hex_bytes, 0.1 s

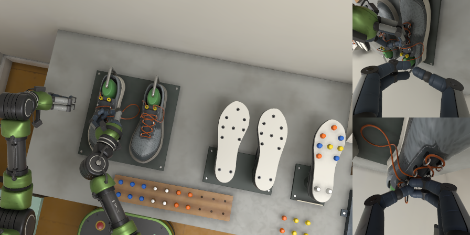R -267 1344 202, -28 65 71, -88 12 -46, 0, tips 0 -4 129, 12 5 131, -12 3 131. L -361 1266 225, 65 75 12, -73 57 38, 3, tips 0 11 130, 12 -9 130, -12 -9 131. Base. Camera 1452, -1 99 13, 100 1 0

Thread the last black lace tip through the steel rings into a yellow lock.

7EF80F803800800800FFF800800800800800800800800800800800800800800800F90800800800800800800800800800800800800
